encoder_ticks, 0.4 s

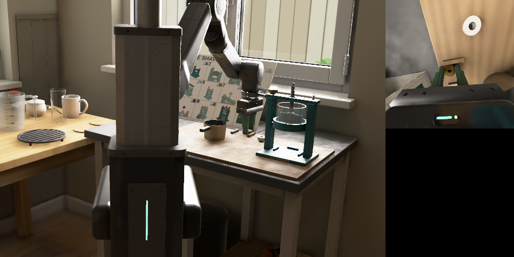R joints 32 57 65 0 58 -77, 545 -378 30, -1 0 -100, -71 71 1, 27. Torso joints 433. Base. Camera -1136 -4 505, 96 -9 -27, -9 -100 3
2409,2697,2792,2047,2706,1177,27,433,0,0,2048

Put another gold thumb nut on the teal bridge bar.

2412,2676,2792,2047,2727,1171,0,433,0,0,2048
